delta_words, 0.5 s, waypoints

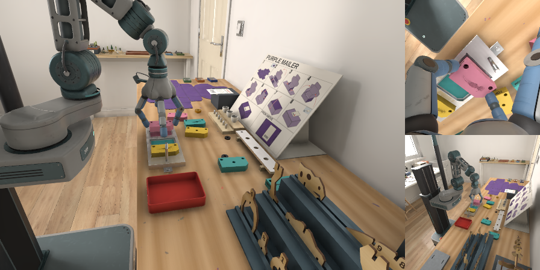R -131 328 719, 1 100 0, 97 -1 25, 77, tips 0 -45 157, 128 0 134, 0 50 158, -126 0 136. Base. Camera 1186, 2 46 89, 100 -5 0

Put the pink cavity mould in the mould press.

R left 1 down 7 tipaway 0 close 15t500512497i500500500m500483497r500500499 B500500500
